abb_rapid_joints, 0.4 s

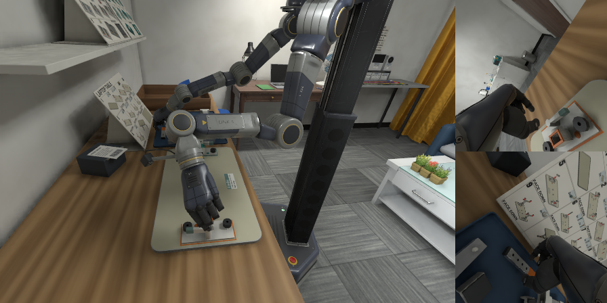R joints -5 47 -45 32 -4 -42 24, 668 -82 834, 11 -36 -93, 95 31 -1, 18, tips 15 24 124, 15 70 125, 6 43 74, -10 40 66, -21 39 59. L joints 50 24 -25 72 -35 -101 64, 327 531 896, -37 -3 -93, 21 -98 -5, 7, tips 15 -31 124, 15 -63 126, 7 -44 74, -10 -40 66, -21 -39 60. Torso joints 709. Base. Camera 269 874 1298, 5 -86 -51, -99 -9 5
T_ROB_R: MoveAbsJ [-5.4,46.6,-44.6,31.5,-4.1,-41.9,24.2], vmax, fine, tool0;
T_ROB_R: g_MoveTo 17.7;
T_ROB_R: Set_thumb [14.5,23.7,124.2];
T_ROB_R: Set_index [15.3,69.7,125.2];
T_ROB_R: Set_middle [6.1,43.2,74.1];
T_ROB_R: Set_ring [-9.6,40.0,66.1];
T_ROB_R: Set_little [-21.1,38.7,59.2];
T_ROB_L: MoveAbsJ [50.0,24.0,-25.5,72.3,-34.6,-100.7,63.9], vmax, fine, tool0;
T_ROB_L: g_MoveTo 7.5;
T_ROB_L: Set_thumb [15.1,-30.8,124.2];
T_ROB_L: Set_index [15.2,-62.8,125.7];
T_ROB_L: Set_middle [6.7,-43.8,73.8];
T_ROB_L: Set_ring [-9.9,-40.5,66.2];
T_ROB_L: Set_little [-21.0,-39.4,59.9];
Set_torso [709.1];
Set_base [0.0,0.0,0.0];

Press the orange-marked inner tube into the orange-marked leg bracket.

T_ROB_R: MoveAbsJ [-7.6,47.2,-44.5,25.8,-5.2,-37.7,26.7], vmax, fine, tool0;
T_ROB_R: g_MoveTo 11.4;
T_ROB_R: Set_thumb [15.5,28.7,124.2];
T_ROB_R: Set_index [15.3,65.7,125.2];
T_ROB_R: Set_middle [6.0,43.4,74.4];
T_ROB_R: Set_ring [-9.6,40.1,65.3];
T_ROB_R: Set_little [-21.7,39.5,59.1];
T_ROB_L: MoveAbsJ [50.0,24.0,-25.5,72.3,-34.6,-100.7,64.0], vmax, fine, tool0;
T_ROB_L: Set_thumb [15.8,-30.9,124.3];
T_ROB_L: Set_index [15.1,-62.5,125.8];
T_ROB_L: Set_middle [6.6,-43.0,73.3];
T_ROB_L: Set_ring [-9.9,-40.2,65.4];
T_ROB_L: Set_little [-20.9,-39.5,59.9];
Set_base [0.0,0.1,0.0];
